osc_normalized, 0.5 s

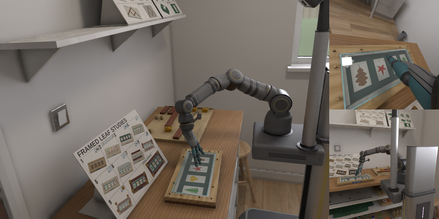R 439 323 71, 19 -28 -94, -52 79 -34, 25, tips 47 87 62, 22 121 81, 3 129 86. Base. Camera 170 1364 702, 32 -88 -36, -95 -32 -7

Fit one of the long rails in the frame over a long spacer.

[0.005, 0.071, 0.018, 0.013, 0.005, -0.097, 0.38, 0.000, 0.000, 0.000, 0.000, 0.000, 0.000, 0.000, 0.000, 0.000, 0.000, 0.000, 0.000]
